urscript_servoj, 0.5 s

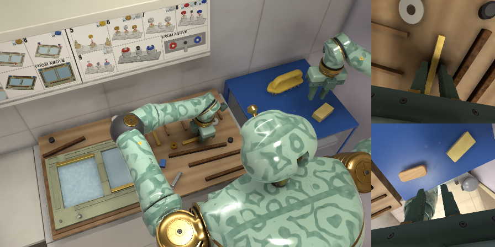R joints 132 76 -100 118 -121 131 11, 400 -367 1060, 0 0 -100, -25 -97 0, 28. L joints 108 12 -110 95 -115 84 -28, 492 11 878, 12 0 -99, -99 -3 -12, 21. Torso joints 264. Base. Camera -158 325 1938, 55 -21 -81, -35 -94 1
servoj([2.3017, 1.3264, -1.7526, 2.0653, -2.1174, 2.2781, 0.1870]) # right
rq_move(189) # right
servoj([1.8903, 0.2041, -1.9124, 1.6645, -2.0137, 1.4617, -0.4972]) # left
rq_move(207) # left
set_torso([0.264])
set_base([0.000, 0.000, 0.0000])

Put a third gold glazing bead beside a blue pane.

servoj([1.8909, 0.2032, -1.9119, 1.6615, -2.0118, 1.4628, -0.5003]) # left
rq_move(255) # left
set_base([0.000, 0.000, -0.0004])
